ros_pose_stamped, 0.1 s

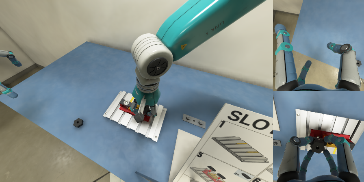R 326 -57 81, 0 -1 -100, 92 40 0, 42, tips 0 -27 123, 28 0 123, 0 28 123, -27 0 123. L 428 372 214, 48 11 -87, 45 -88 14, 61, tips 0 37 123, 92 0 112, 0 -37 123, -96 0 109. Base. Head -6 52. Camera 151 -8 411, 61 -6 -79, -10 -99 0
right_pose: {position: {x: 0.3259, y: -0.0569, z: 0.0807}, orientation: {x: 0.549, y: 0.836, z: -0.004, w: 0.003}}
right_gripper: {position: 0.0416}
right_thumb: {thumb_x: 0.0000, thumb_y: -0.0273, thumb_z: 0.1228}
right_index: {index_x: 0.0276, index_y: 0.0000, index_z: 0.1231}
right_middle: {middle_x: 0.0000, middle_y: 0.0277, middle_z: 0.1233}
right_ring: {ring_x: -0.0274, ring_y: 0.0000, ring_z: 0.1227}
left_pose: {position: {x: 0.4282, y: 0.3717, z: 0.2144}, orientation: {x: 0.936, y: 0.243, z: 0.256, w: 0.008}}
left_gripper: {position: 0.0611}
left_thumb: {thumb_x: 0.0000, thumb_y: 0.0371, thumb_z: 0.1228}
left_index: {index_x: 0.0922, index_y: 0.0000, index_z: 0.1121}
left_middle: {middle_x: 0.0000, middle_y: -0.0374, middle_z: 0.1233}
left_ring: {ring_x: -0.0957, ring_y: 0.0000, ring_z: 0.1091}
base: {forward: 0.0000, left: 0.0000, turn_left: 0.000}
head: {pan: -0.103, tilt: 0.908}

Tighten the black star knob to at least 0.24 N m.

right_pose: {position: {x: 0.3260, y: -0.0565, z: 0.0803}, orientation: {x: 0.340, y: 0.940, z: -0.004, w: 0.001}}
right_gripper: {position: 0.0413}
right_thumb: {thumb_x: 0.0000, thumb_y: -0.0274, thumb_z: 0.1228}
right_index: {index_x: 0.0275, index_y: 0.0000, index_z: 0.1230}
right_middle: {middle_x: 0.0000, middle_y: 0.0274, middle_z: 0.1228}
right_ring: {ring_x: -0.0266, ring_y: 0.0000, ring_z: 0.1227}
left_pose: {position: {x: 0.4279, y: 0.3717, z: 0.2145}, orientation: {x: 0.936, y: 0.243, z: 0.256, w: 0.008}}
left_gripper: {position: 0.0620}
left_thumb: {thumb_x: 0.0000, thumb_y: 0.0373, thumb_z: 0.1229}
left_index: {index_x: 0.0955, index_y: 0.0000, index_z: 0.1089}
left_middle: {middle_x: 0.0000, middle_y: -0.0381, middle_z: 0.1234}
left_ring: {ring_x: -0.0958, ring_y: 0.0000, ring_z: 0.1091}
